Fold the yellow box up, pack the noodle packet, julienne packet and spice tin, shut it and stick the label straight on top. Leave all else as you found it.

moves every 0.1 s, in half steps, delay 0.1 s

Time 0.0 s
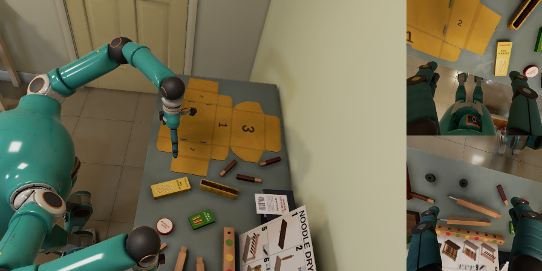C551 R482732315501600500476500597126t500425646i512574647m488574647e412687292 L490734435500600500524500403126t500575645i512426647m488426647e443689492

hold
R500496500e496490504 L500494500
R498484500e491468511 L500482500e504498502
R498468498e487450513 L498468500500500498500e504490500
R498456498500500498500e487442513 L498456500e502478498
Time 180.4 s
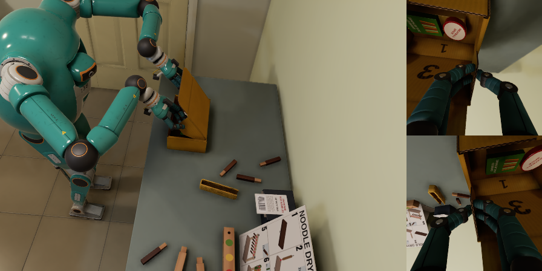C551 R500739454570571494514495599000t500492645i512505645m488507647e427708391 L503739508570571497500504600000t500508645i512495646m488492646e455701585

Lt500497499i500503499m500502499
Ri500489495 Lt500501500i500499500m500499500
Lt500502500i500498500m500498500
Lt500503500i500497500m500497500
Lt500505500i500493500m500495500
Lt500512500i500485500m500488500
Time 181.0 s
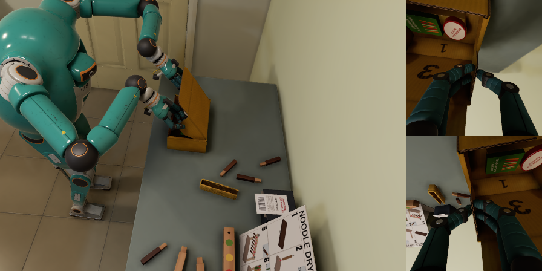C551 R500739454570571494514495599000t500492645i512505645m488507647e428707391 L503739509570571497500504600002t500511645i512493647m488490646e455701585

Lm500490500
Li500491500
hold
hold
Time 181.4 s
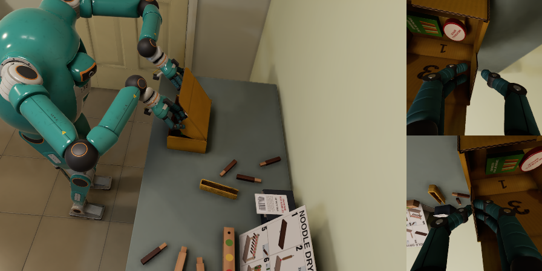C551 R500739454570571493514495599000t500492645i512505645m488507647e428707391 L503739509570571497500504600024t500521645i512480646m488480646e455701585

hold
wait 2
L494496501
L478484500
L462472502500502500500
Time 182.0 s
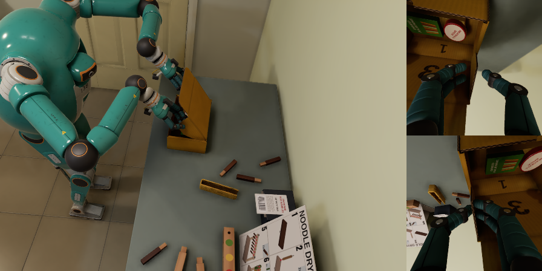C551 R500739454570571493515495599000t500492645i512505645m488507646e428707391 L502738509570571497500504600028t500523645i512478647m488478646e455701585

L457468511
L463472530502502500500
L479484563
L493494583498498502500t500506500i500494500m500494500
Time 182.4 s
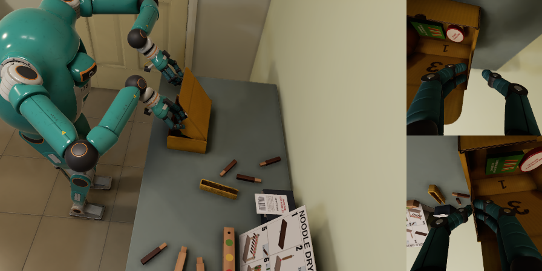C551 R500739454570571494514495599000t500492645i512505645m488507647e428707391 L493732513571571496502504600028t500523645i512478647m488478646e454698589

L501490580494492505500t500511500i500489500m500489500
L508482557487484510500
L517470522475468515500e497484508
L524462497468456522500
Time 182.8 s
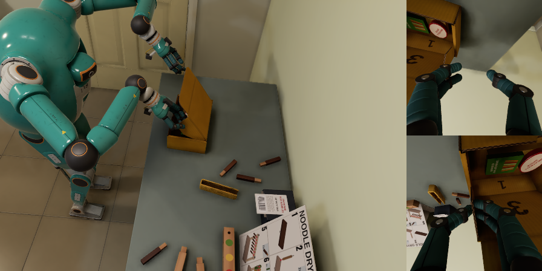C551 R500739454570571493514495599000t500492645i512505645m488507646e427707391 L494729529567574497492512599047t500533645i512469647m488469646e448697604

L527456487464452524500
L529456487464452524500
L529456487464452522500
L527456487464452522500
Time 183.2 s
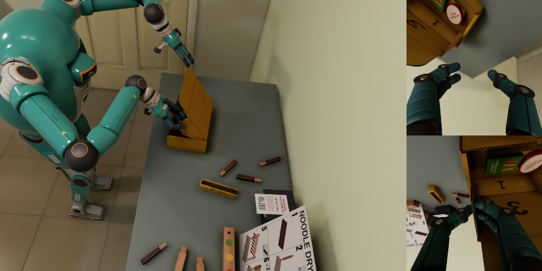C551 R500739454570571493515495599000t500492645i512505645m488507646e428708391 L500719526553585497454531583049t500534645i512467647m488467646e451694598

L527458489464452524500e509470475
L527458489464452522500e506462479
L527456489464452522500e506472477
Ri500490495m500480489 L527456487464452522500
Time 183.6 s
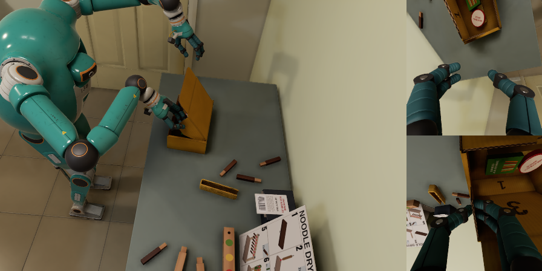C551 R500739454570571493515495599000t500492645i512505645m488507646e428708391 L504711523541591492425538554049t500534645i512467647m488467646e454688591

L526462483464452522500
L523468473468458520500
L515482452479472512500
R500500500 L506494431491486505500
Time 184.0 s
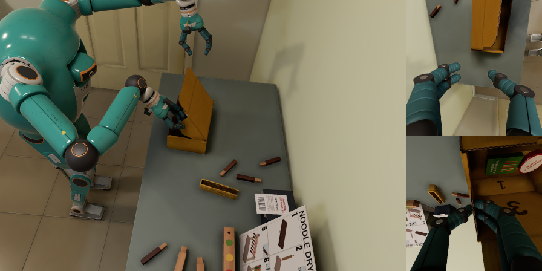C551 R500739454570571493515495599000t500492645i512505645m488507646e428708391 L510702518529593479406532511049t500534645i512467647m488467646e455685584

L500504413
L499510403
L497514402
L497512404
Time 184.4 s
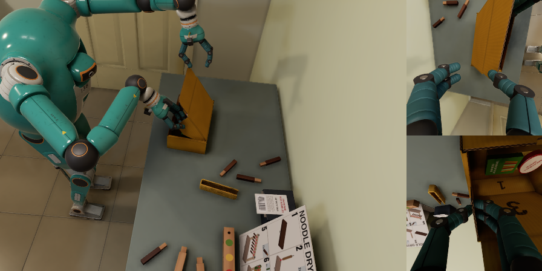C551 R500739454570571493515495599000t500492645i512505645m488507646e428708391 L510703501528593478405530507049t500534645i512467647m488467646e457684569

L497512404
L497510418
L497506454
hold
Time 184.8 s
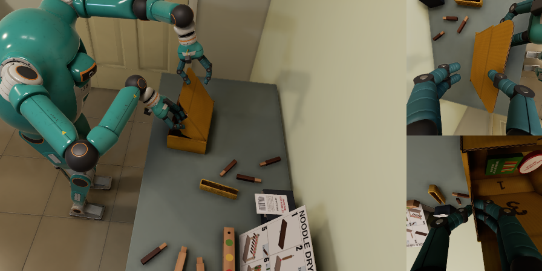C551 R500739454570571493515495599000t500492645i512505645m488507646e428708391 L509705480528593478405530507049t500534645i512467647m488467646e456682551

hold
hold
hold
L496512500500508500500
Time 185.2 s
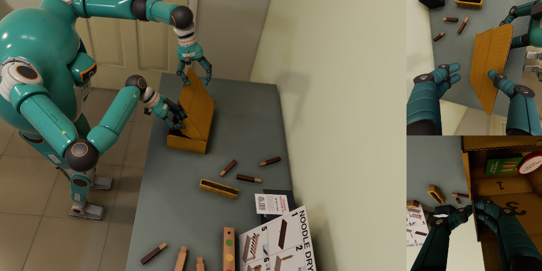C551 R500739454570571493515495599000t500492645i512505645m488507646e428708391 L509706479529593478405531507049t500534645i512467647m488467646e456682550

L490522503500514500500
L490524503498512500500
Rt500514493i500492496m500484492 L492518503500510500500
Rt500505498i500497499m500494498 L494510501
